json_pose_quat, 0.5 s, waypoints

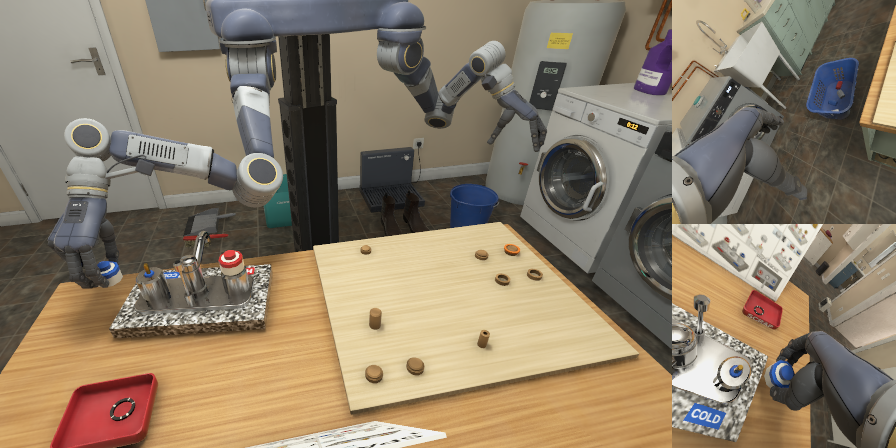R 367 -594 112, 0 -1 -100, 90 -44 1, 34, tips 15 20 124, 25 70 125, 6 69 125, -10 41 57, -22 41 52. L 348 423 169, 0 0 -100, -80 -60 0, 96, tips 15 12 123, 21 -106 124, 4 -106 125, -13 -107 122, -28 -104 102. Base. Camera 1005 -417 539, -76 34 -55, 42 91 -2
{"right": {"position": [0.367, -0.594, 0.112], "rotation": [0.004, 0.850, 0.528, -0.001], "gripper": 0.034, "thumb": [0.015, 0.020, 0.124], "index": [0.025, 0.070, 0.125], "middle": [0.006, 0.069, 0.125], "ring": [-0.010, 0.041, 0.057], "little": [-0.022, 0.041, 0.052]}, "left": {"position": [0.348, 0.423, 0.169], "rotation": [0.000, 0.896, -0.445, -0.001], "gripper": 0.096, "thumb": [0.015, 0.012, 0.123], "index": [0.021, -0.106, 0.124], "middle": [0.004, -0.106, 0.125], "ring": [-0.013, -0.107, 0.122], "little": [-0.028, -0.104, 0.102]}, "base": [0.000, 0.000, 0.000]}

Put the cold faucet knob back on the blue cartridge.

{"right": {"position": [0.373, -0.529, 0.142], "rotation": [0.001, 0.849, 0.528, 0.000], "gripper": 0.020, "thumb": [0.019, 0.057, 0.111], "index": [0.022, 0.051, 0.119], "middle": [0.005, 0.051, 0.118], "ring": [-0.010, 0.042, 0.056], "little": [-0.021, 0.041, 0.051]}, "left": {"position": [0.348, 0.424, 0.169], "rotation": [0.001, 0.896, -0.445, -0.001]}}
